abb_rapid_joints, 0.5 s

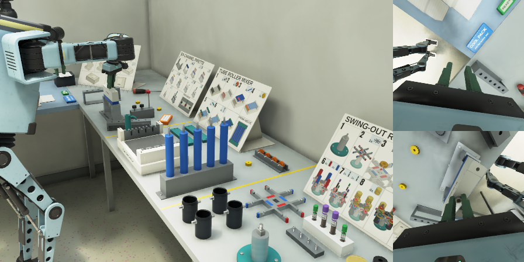R joints 109 29 -97 94 -81 75 -46, 487 -87 970, -7 19 -98, -94 -33 0, 15. L joints 95 57 -75 118 86 -97 -29, 418 267 993, -1 1 -100, 100 1 -1, 30. Torso joints 469. Base. Camera -666 -1689 1508, 69 61 -38, 66 -75 0
T_ROB_R: MoveAbsJ [109.4,29.5,-97.4,94.4,-81.0,75.0,-46.0], vmax, fine, tool0;
T_ROB_R: g_MoveTo 14.9;
T_ROB_L: MoveAbsJ [94.6,56.9,-74.8,118.2,85.6,-97.5,-29.1], vmax, fine, tool0;
T_ROB_L: g_MoveTo 30.3;
Set_torso [468.9];
Set_base [0.0,0.0,0.0];

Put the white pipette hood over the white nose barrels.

T_ROB_R: MoveAbsJ [109.4,29.5,-97.4,94.5,-81.0,75.1,-45.9], vmax, fine, tool0;
T_ROB_R: g_MoveTo 29.9;
T_ROB_L: MoveAbsJ [94.7,56.9,-74.7,118.2,85.6,-97.5,-29.1], vmax, fine, tool0;
Set_base [0.1,-0.2,0.0];
